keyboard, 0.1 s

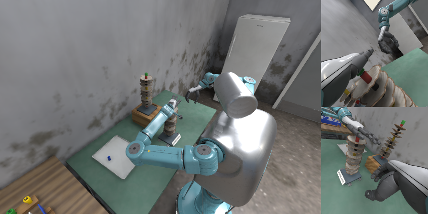R 272 663 938, -4 95 -30, -99 0 14, 37, tips 15 21 124, 24 73 125, 6 73 125. L 115 655 819, 14 88 45, -19 47 -86, 29, tips 56 -104 74, 26 -143 97, 4 -153 102. Base. Camera 930, 2 61 79, 100 -4 0

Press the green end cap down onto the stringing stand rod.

L> f2
